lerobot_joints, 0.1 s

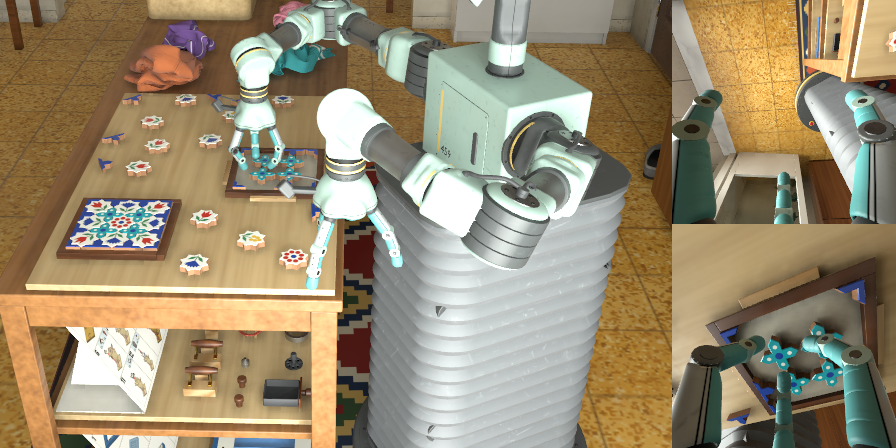R joints 97 85 -100 122 -124 105 -11, 345 -439 62, 0 0 -100, -97 -24 0, 50, tips 0 -33 146, 29 17 146, -29 17 146. L joints 108 43 -85 113 -115 125 -61, 425 190 224, 0 0 -100, 0 -100 0, 142, tips 0 82 147, 71 -41 147, -71 -41 147. Torso joints 267. Base. Camera 916 1225 1018, -35 -76 -54, -91 41 1
{"right_j1.pos": 96.8, "right_j2.pos": 85.5, "right_j3.pos": -99.7, "right_j4.pos": 121.7, "right_j5.pos": -124.5, "right_j6.pos": 105.2, "right_j7.pos": -10.7, "right_grip.pos": 35, "right_thumb_x.pos": 0.0, "right_thumb_y.pos": -32.7, "right_thumb_z.pos": 146.4, "right_index_x.pos": 28.5, "right_index_y.pos": 16.5, "right_index_z.pos": 146.4, "right_middle_x.pos": -29.0, "right_middle_y.pos": 16.8, "right_middle_z.pos": 146.5, "left_j1.pos": 107.8, "left_j2.pos": 42.7, "left_j3.pos": -84.7, "left_j4.pos": 113.5, "left_j5.pos": -114.8, "left_j6.pos": 124.9, "left_j7.pos": -60.6, "left_grip.pos": 100, "left_thumb_x.pos": 0.0, "left_thumb_y.pos": 82.0, "left_thumb_z.pos": 146.6, "left_index_x.pos": 71.1, "left_index_y.pos": -41.0, "left_index_z.pos": 146.5, "left_middle_x.pos": -71.1, "left_middle_y.pos": -41.0, "left_middle_z.pos": 146.5, "t1.pos": 267.0, "forward.pos": 0.0, "left.pos": 0.0, "turn_left.pos": 0.0}

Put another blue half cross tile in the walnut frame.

{"right_j1.pos": 96.7, "right_j2.pos": 93.3, "right_j3.pos": -97.8, "right_j4.pos": 113.7, "right_j5.pos": -125.4, "right_j6.pos": 107.7, "right_j7.pos": -3.7, "right_grip.pos": 35, "right_thumb_x.pos": 0.0, "right_thumb_y.pos": -32.0, "right_thumb_z.pos": 147.0, "right_index_x.pos": 28.4, "right_index_y.pos": 16.3, "right_index_z.pos": 146.4, "right_middle_x.pos": -29.7, "right_middle_y.pos": 17.3, "right_middle_z.pos": 146.5, "left_j1.pos": 107.8, "left_j2.pos": 42.7, "left_j3.pos": -84.7, "left_j4.pos": 113.5, "left_j5.pos": -114.9, "left_j6.pos": 124.9, "left_j7.pos": -60.6, "left_grip.pos": 100, "left_thumb_x.pos": 0.0, "left_thumb_y.pos": 82.0, "left_thumb_z.pos": 146.6, "left_index_x.pos": 71.1, "left_index_y.pos": -41.1, "left_index_z.pos": 146.5, "left_middle_x.pos": -71.1, "left_middle_y.pos": -41.1, "left_middle_z.pos": 146.5, "t1.pos": 267.0, "forward.pos": -0.1, "left.pos": -0.1, "turn_left.pos": 0.0}
